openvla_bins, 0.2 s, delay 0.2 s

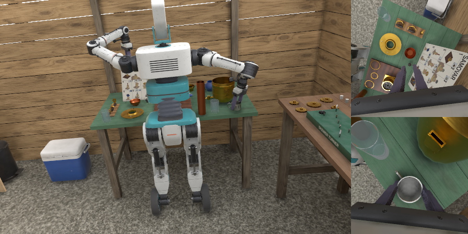R 450 -82 1978, -9 80 60, 69 -38 61, 71. L -362 -419 2095, 10 89 45, -50 -34 79, 24. Base. Camera 1619, -10 -89 -45

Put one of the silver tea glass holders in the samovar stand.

119 92 115 128 128 128 129 128 128 128 128 128 128 48 128 128 128
